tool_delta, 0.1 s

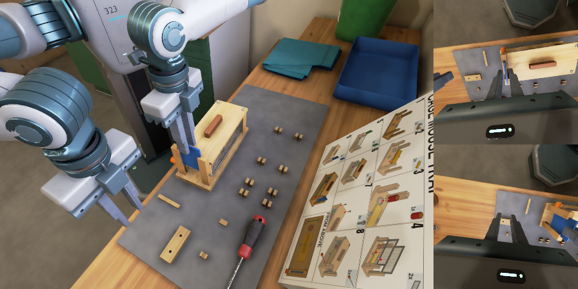R -197 412 198, 0 100 0, 50 0 86, 27. L -96 400 357, 0 100 -1, 48 0 88, 18. Base. Camera 1362, -5 75 66, 100 7 0

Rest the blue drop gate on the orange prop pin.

R500500500500500500500 L499525469 B500500500
